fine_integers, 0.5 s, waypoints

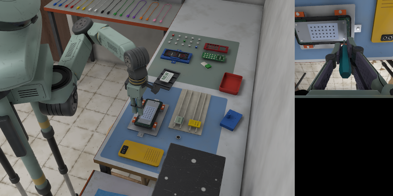R 513 19 107, 0 0 -100, -54 -84 0, 12. Base. Camera 402 -781 926, 13 72 -69, 98 -19 -1
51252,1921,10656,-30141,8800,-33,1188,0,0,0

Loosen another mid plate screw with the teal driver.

51232,1838,10531,-21496,22885,-34,33,-20,14,0
